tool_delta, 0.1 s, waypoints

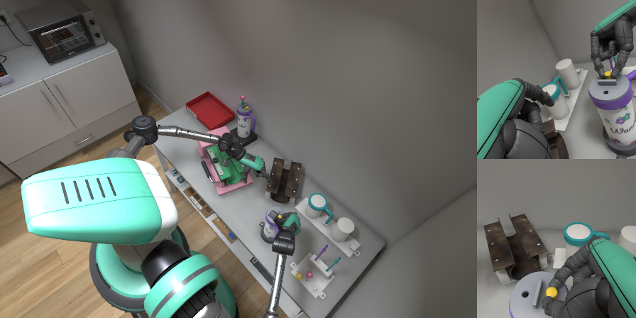R 180 1036 458, -31 79 53, 87 0 50, 3, tips 15 34 124, 16 59 126, 7 45 63, -10 43 56, -22 42 51. L 89 992 600, 18 94 -28, -96 23 18, 62, tips 15 6 124, 15 -99 125, 6 -43 74, -10 -40 66, -21 -39 60. Base. Camera 1265, 1 81 59, 100 -1 0

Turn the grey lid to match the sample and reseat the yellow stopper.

R498500502500500500497t501508498i501491497m500499501r500500500l500500500 L499501500499501500501t500501500i500500500m500500500r500500500l500500500 B500501500
